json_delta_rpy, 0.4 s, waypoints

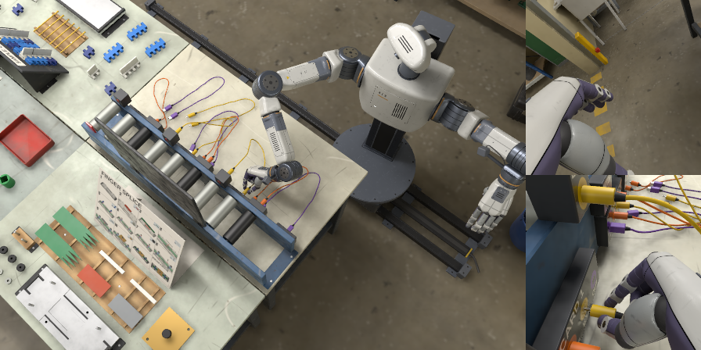R 646 -330 58, 57 -16 -81, -28 -96 -1, 3, tips 15 33 124, 16 56 126, 7 45 62, -10 43 56, -22 41 51. L 450 399 417, 0 0 -100, -100 0 0, 96, tips 15 12 123, 21 -106 124, 4 -106 125, -13 -107 122, -28 -104 102. Base. Camera 1171 133 1880, -31 -22 -93, -52 85 -3

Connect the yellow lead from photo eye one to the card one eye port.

{"right": {"position": {"x": 5.0, "y": -0.5, "z": -2.3}, "rotation": {"roll": 0.0, "pitch": 0.0, "yaw": -0.5}, "grip": 0.00, "thumb": {"thumb_x": 5.1, "thumb_y": 29.6, "thumb_z": -13.0}, "index": {"index_x": 5.9, "index_y": -28.7, "index_z": -15.0}, "middle": {"middle_x": -0.1, "middle_y": -0.3, "middle_z": 0.6}, "ring": {"ring_x": -0.1, "ring_y": 0.3, "ring_z": -0.1}, "little": {"little_x": 0.4, "little_y": 0.0, "little_z": -0.1}}, "left": {"position": {"x": 0.4, "y": -0.2, "z": -0.1}}}
